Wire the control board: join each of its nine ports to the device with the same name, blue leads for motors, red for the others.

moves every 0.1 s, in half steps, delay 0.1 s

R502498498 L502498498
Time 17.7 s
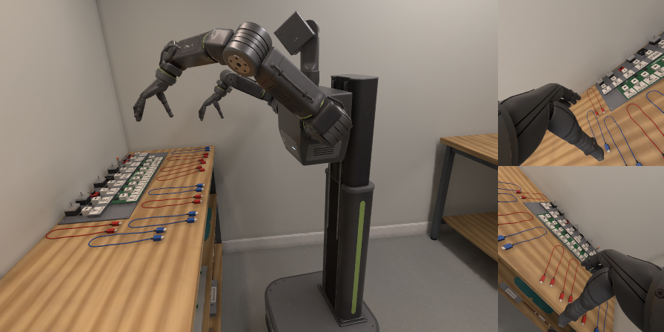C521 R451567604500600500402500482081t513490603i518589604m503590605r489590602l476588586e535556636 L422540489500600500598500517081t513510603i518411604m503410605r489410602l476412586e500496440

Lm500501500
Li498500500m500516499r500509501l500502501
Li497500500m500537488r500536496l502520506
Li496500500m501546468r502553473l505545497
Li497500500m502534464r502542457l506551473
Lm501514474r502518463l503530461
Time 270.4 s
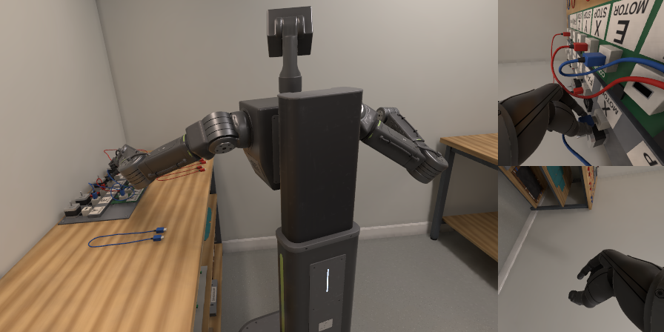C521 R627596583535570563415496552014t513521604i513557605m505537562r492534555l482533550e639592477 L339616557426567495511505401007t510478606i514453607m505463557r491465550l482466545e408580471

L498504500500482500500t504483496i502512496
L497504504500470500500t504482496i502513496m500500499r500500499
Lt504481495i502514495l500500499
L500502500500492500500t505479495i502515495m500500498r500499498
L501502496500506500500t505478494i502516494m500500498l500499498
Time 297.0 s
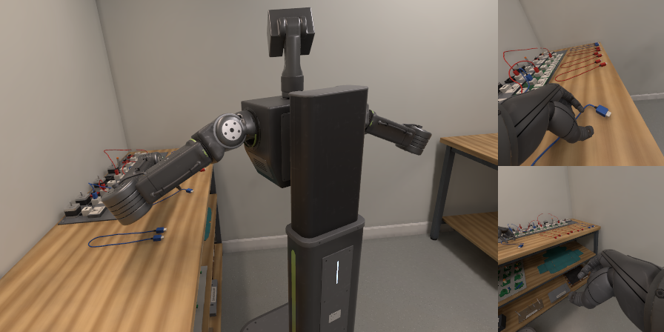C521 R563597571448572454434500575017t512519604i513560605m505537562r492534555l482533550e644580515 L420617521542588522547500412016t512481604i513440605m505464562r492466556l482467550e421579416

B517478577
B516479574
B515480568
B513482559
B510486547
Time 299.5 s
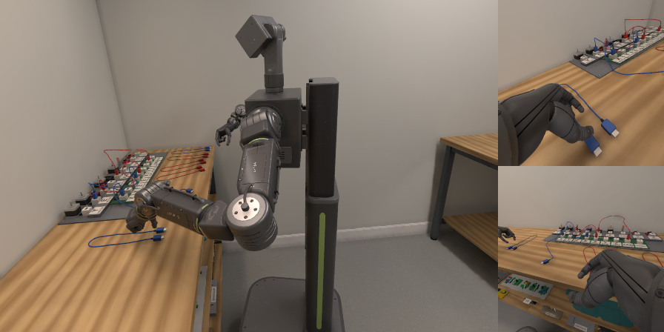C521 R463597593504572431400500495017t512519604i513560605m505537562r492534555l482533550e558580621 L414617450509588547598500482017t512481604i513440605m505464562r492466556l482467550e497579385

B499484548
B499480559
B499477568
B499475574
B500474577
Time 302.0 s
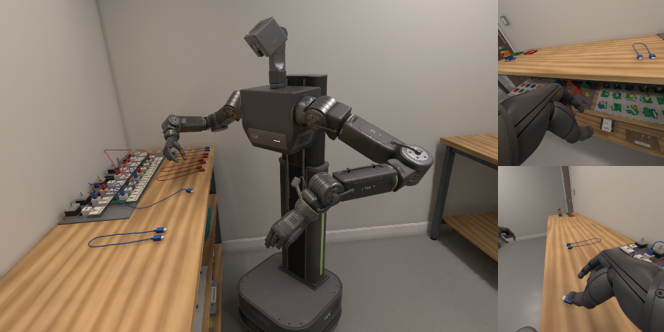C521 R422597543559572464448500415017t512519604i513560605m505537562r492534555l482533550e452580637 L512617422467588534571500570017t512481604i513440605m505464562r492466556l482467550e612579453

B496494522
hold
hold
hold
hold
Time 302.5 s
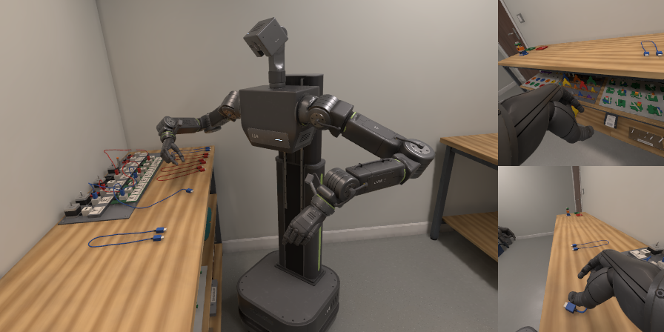C521 R422597538562572468454500411017t512519604i513560605m505537562r492534555l482533550e445580634 L520617424464588531566500575017t512481604i513440605m505464562r492466556l482467550e618579462

hold
R500532502
R498564500
R496592499
R494600499
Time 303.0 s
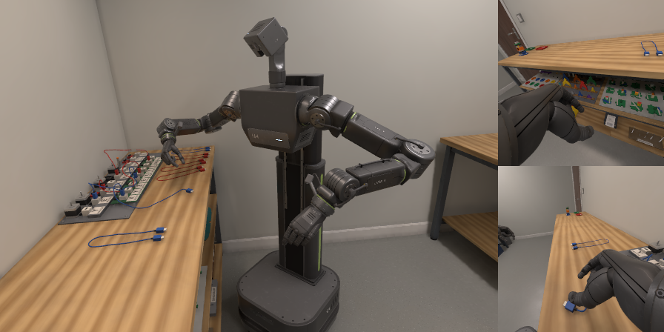C521 R422601538562572468454500411017t512519604i513560605m505537562r492534555l482533550e446581634 L520617424464588531566500575017t512481604i513440605m505464562r492466556l482467550e618579462

R496592499
R498578500e503514492
R500550500
R500526500
hold
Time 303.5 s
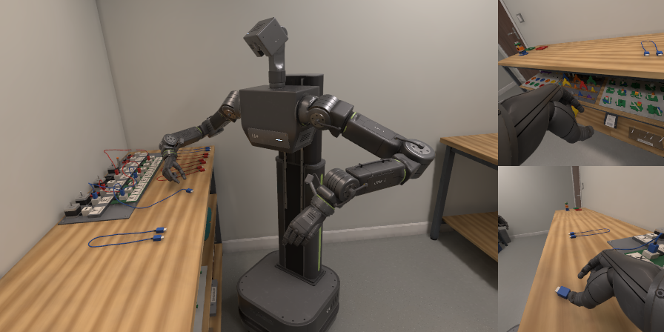C521 R421618538562572468454500411017t512519604i513560605m505537562r492534555l482533550e447585632 L520617424464588532566500575017t512481604i513440605m505464562r492466556l482467550e618579462

hold
hold
R508508499500506500500
R517518497500512500500
R525530494500516500500
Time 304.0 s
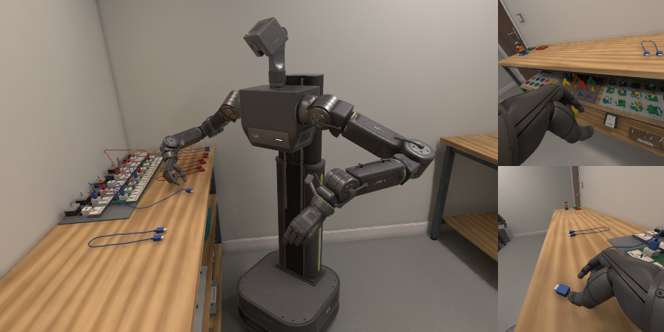C521 R421620537561572467453500412017t512519604i513560605m505537562r492534555l482533550e448585632 L520617423464588532566500575017t512481604i513440605m505464562r492466556l482467550e618579462

R530534491498516502500
R528534488
R524528488
R516520490500502500500
hold
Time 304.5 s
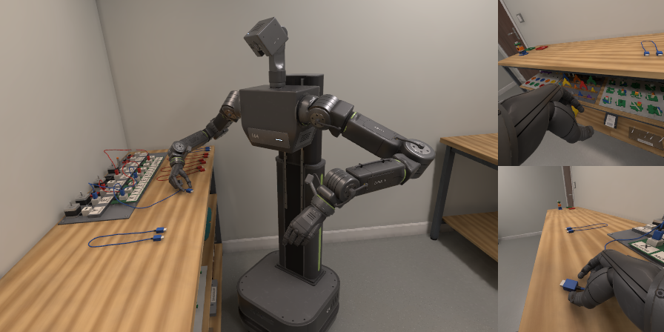C521 R426626535558572462446499416017t512519604i513560605m505537562r492534555l482533550e453588633 L521617424464588531566500575017t512481604i513440605m505464562r492466556l482467550e618579462

R504506499
hold
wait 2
R504498501500502500500t500505500i500495500
R506498501
Rt500505500i500494500
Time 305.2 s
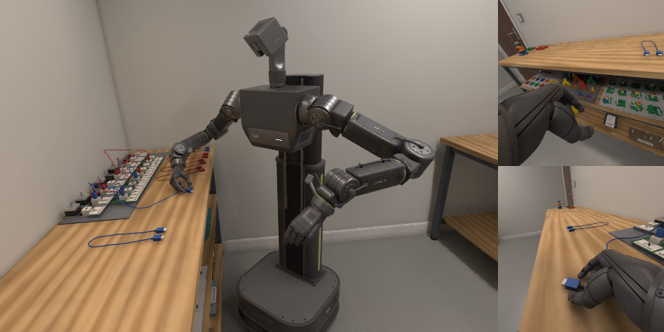C521 R427627534558572462446500416015t513520604i513559605m505537562r492534555l482533550e453588633 L520617423464588532566500575017t512481604i513440605m505464562r492466556l482467550e618579462

Rt500504500i501494500
R502500500t500504500i501494500
Rt500501500i500498500
Rt500505498i500494498m500500499l500500499
R502496500t500510497i501490496m500500497r500500498l500500498
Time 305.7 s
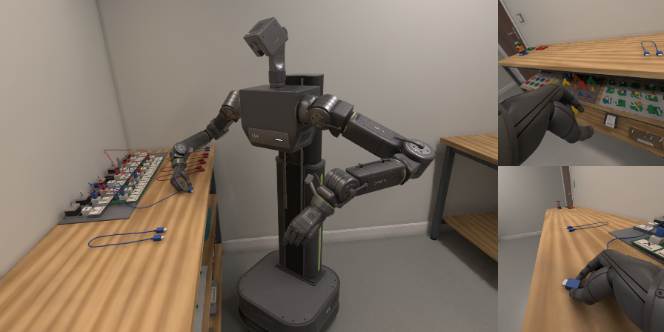C521 R428627534558572462445500416008t513525605i513553606m505537562r492534555l482533550e453588633 L520617424464588532566500575017t512481604i513440605m505464562r492466556l482467550e618579462

R502476502i502490496l501500498
R502454502t501511497i502490497m500500497r500500497l501500498
R502438502m500500497l501500498
R502436500r500500498l500500498
R502454500m500500497r500500498l500500498
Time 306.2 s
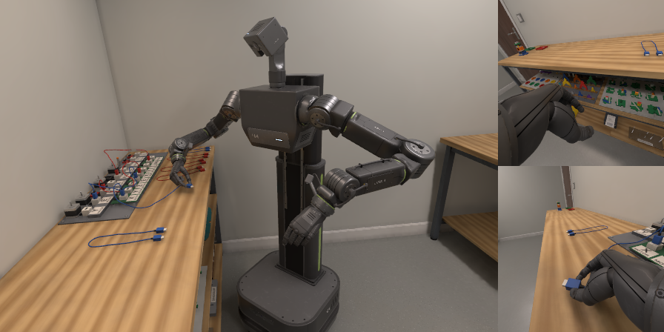C521 R428621534558572462445500417006t513526604i514552605m505537558r492534552l483533547e453586634 L520617424464588532566500575017t512481604i513440605m505464562r492466556l482467550e618579462

R500474500
R500490502500500500500t502511497m500500498r500500498l500500498
Rm500500498r500500498
hold
hold
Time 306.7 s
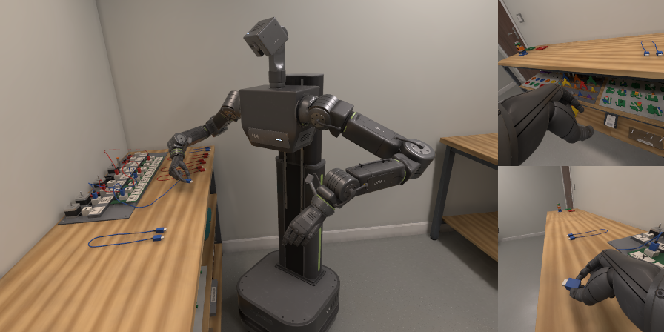C521 R428616534558572462445500416006t513526604i514552605m506537554r492534549l482533544e452585635 L520617423464588532566500575017t512481604i513440605m505464562r492466556l482467550e618579462

R490472486502496511500m500501499r499501499l500501499
R478442472506492523500
R467410456508488536500e414444480
R462396447509488542500
R459388442509486544500r500501499l500501499
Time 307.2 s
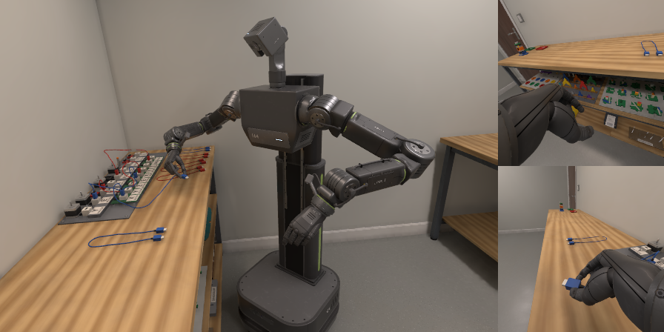C521 R424608530550580467449496414007t513526604i514552605m506538553r491534548l482534543e446581633 L520617424464588531566500575017t512481604i513440605m505464562r492466556l482467550e618579462

R457386444511486546500
R454390450511486546500
R450400457511486546500
R444416470511486546500
R436432483509486546500
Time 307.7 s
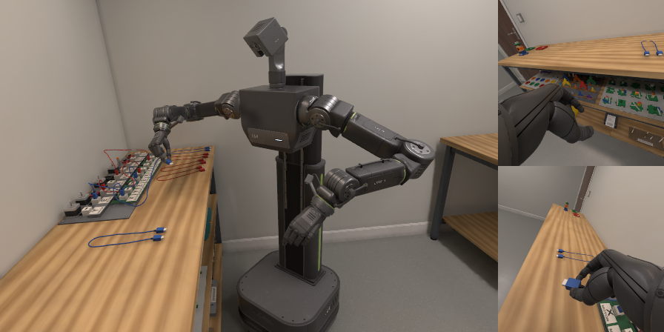C521 R412585519522595478462488408007t513526604i514552605m506538553r491535547l482535542e424559623 L520617423464588532566500575017t512481604i513440605m505464562r492466556l482467550e618579462

R427454500509486546500
R419472513511486546500
R410492530511486546500
R401508544511486546500
R393526557511486546500
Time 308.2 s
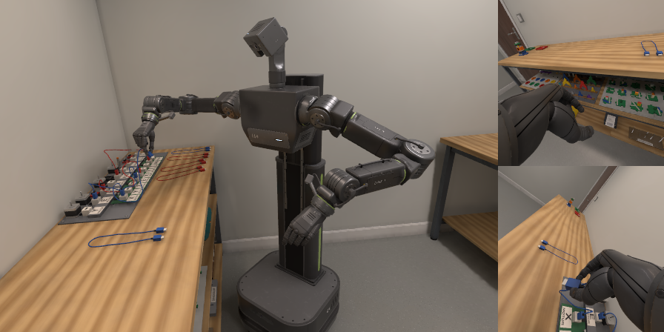C521 R395580522494599486476485404007t513526604i514552605m506538553r491535547l482535542e422554621 L520617423464588532566500575017t512481604i513440605m505464562r492466556l482467550e618579462

R387538568512486547500e519540517
R384546574512486549500e521538518
R384550576512486549500
R384552578512486549500
R382552578512486547500
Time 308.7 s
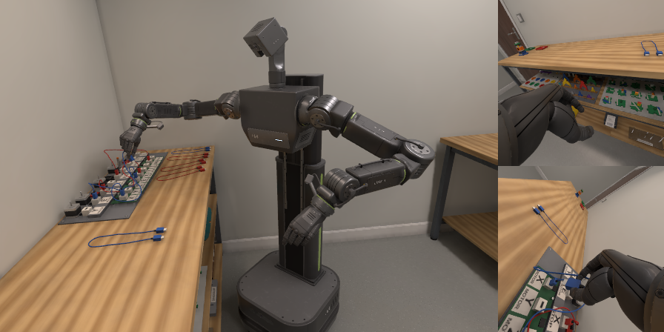C521 R373587534467594490489486402007t513526604i514552605m506538553r491535547l482535542e425561624 L520617424464588532566500575017t512481604i513440605m505464562r492466556l482467550e618579462

R382554578512486547500
R382554578511486546500
R386556576511486546500
R395560572511488544500e495506493
R417566557508490536500e491502490
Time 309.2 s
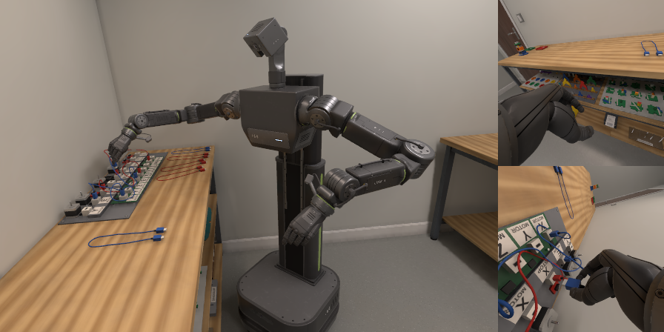C521 R347599550438578492504493400007t513526604i514552605m506538553r491535547l482535542e427566625 L520617424464588531566500575017t512481604i513440605m505464562r492466556l482467550e618579462

R443570539506494525500e492506488
R468568523504498515500e494512489
R486562512e496516489
R497544506e497512493
R502526502
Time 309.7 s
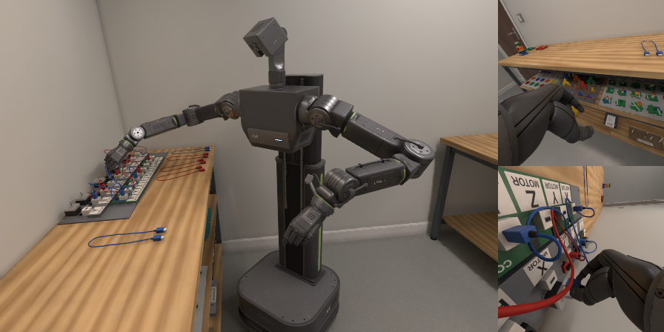C521 R338611556430571492507496400007t513526604i514552605m506538553r491535547l482535542e426568623 L520617424464588531566500575017t512481604i513440605m505464562r492466556l482467550e618579462

hold
R502504500
Rt503511497r500501500
hold
hold
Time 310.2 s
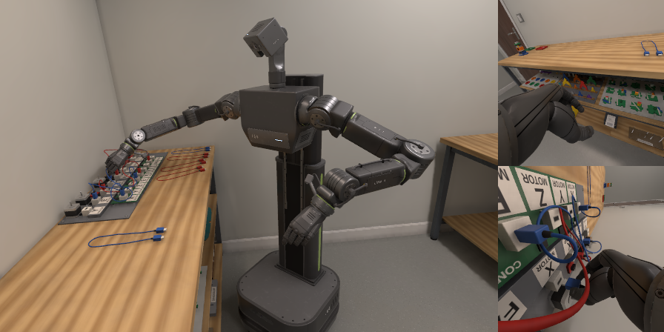C521 R339613556430571492507496400007t514526604i514552605m506538553r492536547l482535542e426568623 L520617424464588532566500575017t512481604i513440605m505464562r492466556l482467550e618580462

hold
R502502500498500498500
R500506500496498497500t500510497
R500508500
R500508500
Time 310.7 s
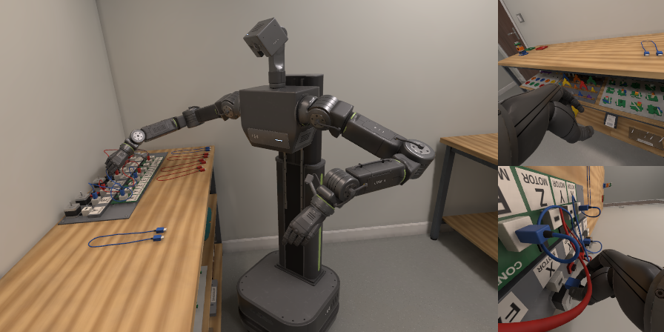C521 R338614555431572491508495400007t515526604i514552606m506538553r492536547l482535542e426570622 L520617424464588531566500575017t512481604i513440605m505464562r492466556l482467550e618580462

R502508500498500500500
R502506500498498500500t499510497i501489496
R502506502500490500500
R502504502500482500500
R502504502500492500500
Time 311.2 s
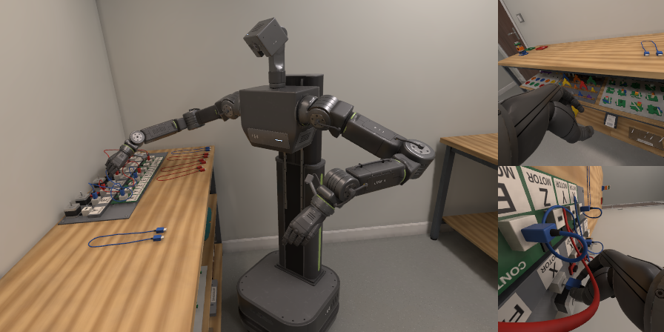C521 R338615555431572489510494401007t513526604i513552605m506538553r492536547l482535542e426572621 L520617424464588531566500575017t512481604i513440605m505464562r492466556l482467550e618580462

R502504500500510500500
R500504500500526500500
R502504498500530500500e488434512
R502504498500514500500
R502502498500498500500
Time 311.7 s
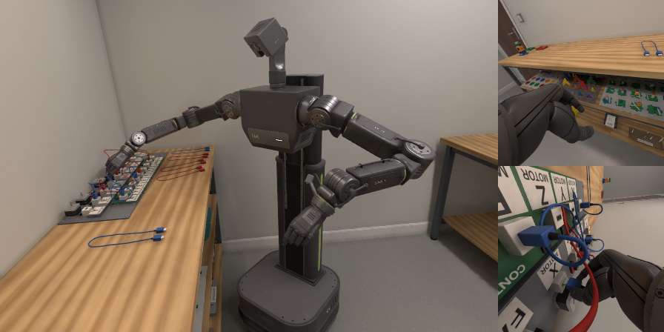C521 R338616555430572495502494400007t512526604i513552605m506538553r492536547l482535542e426569622 L521617423464588532566500575017t512481604i513440605m505464562r492466556l482467550e618579462

R502504500500490500500
hold
hold
hold
hold
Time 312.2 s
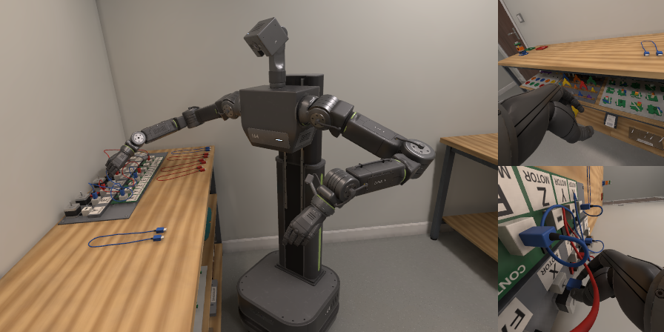C521 R339616555431571492505494400007t512526604i513551605m506538553r492536547l482535542e426569622 L521617424464588531566500575017t512481604i513440605m505464562r492466556l482467550e618579462

hold
R500500502500498500500
R500498502500496500500
R499496504
R500494502
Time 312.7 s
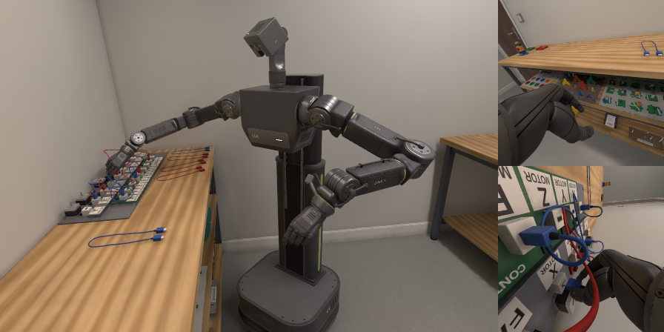C521 R338615555431571491507494400007t512526604i513551605m506538553r492536547l482535542e426570622 L521617424464588532566500575017t512481604i513440605m505464562r492466556l482467550e618579462

R502492502500498500500
hold
hold
R502496500
hold
hold
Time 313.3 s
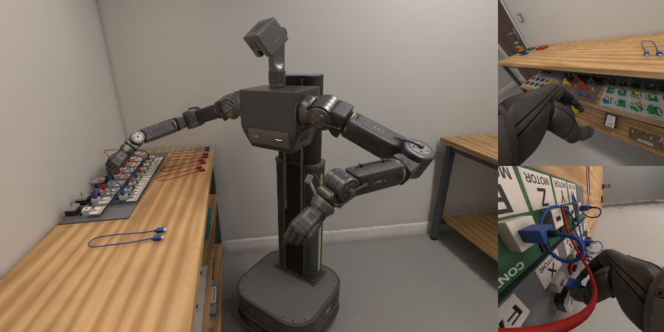C521 R338615555431572491508494400007t513526604i513551605m506538553r492536547l482535542e426570622 L520617424464588531566500575017t512481604i513440605m505464562r492466556l482467550e618579462

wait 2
R502500502502500500500
R502504502
hold
R502504502502490500500
R502502502502482500500
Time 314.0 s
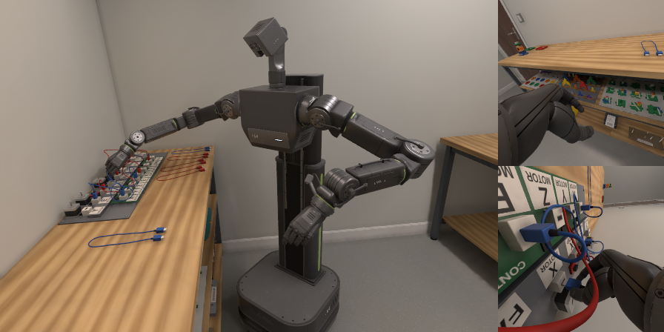C521 R338615555431572491508495400007t513526604i513551605m506538553r492536547l482535542e426570622 L520617424464588532566500575017t512481604i513440605m505464562r492466556l482467550e618579462

R502502502500492500500
R502504500500510500500
R502504498500526500500e490446511
R502502498500530500500
R502502498500514500500
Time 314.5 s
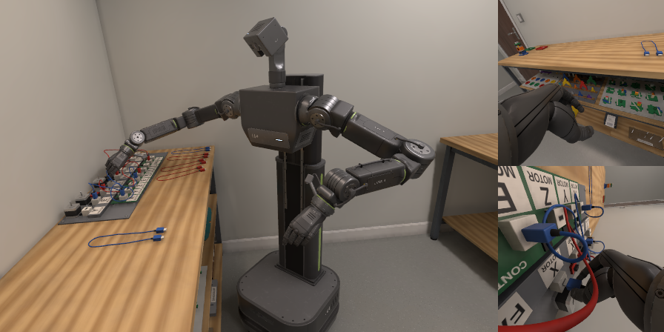C521 R338616556430572495503496400007t512526604i513551605m506538553r492536547l482535542e425566622 L521617423464588532566500575017t512481604i513440605m505464562r492466556l482467550e618579462

R502502498500498500500
R502502500498490500500
R502502500
hold
R502502500500498500500
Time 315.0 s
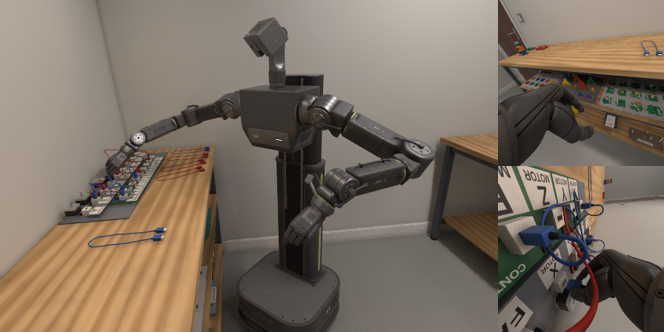C521 R338616555431572493505495400007t511526604i513551605m506538553r492536547l482535542e425567622 L520617424464588531566500575017t512481604i513440605m505464562r492466556l482467550e618579462

hold
hold
hold
hold
hold
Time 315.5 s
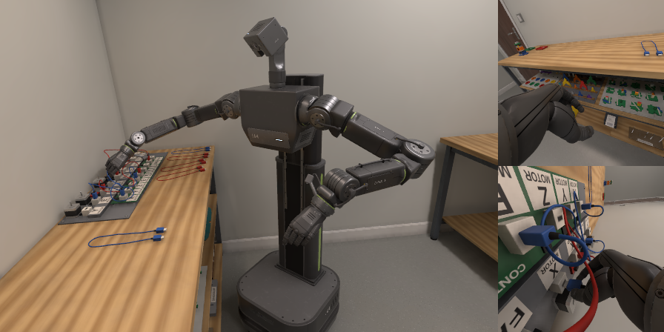C521 R338616555430571493506496400007t511526604i513551605m506538553r492536547l482535542e425568622 L520617424464588532566500575017t512481604i513440605m505464562r492466556l482467550e618579462

hold
R502500502500498498500
R502498502500496498500
R502496502
R502494502
R502492502
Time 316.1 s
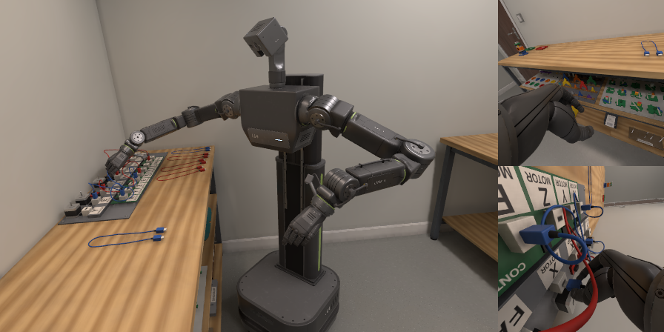C521 R338615555431572492507496400007t512526604i513551605m506538553r492536547l482535542e425568622 L520617423464588532566500575017t512481604i513440605m505464562r492466556l482467550e618579462

hold
hold
hold
R502496500
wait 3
R504498501500502498500
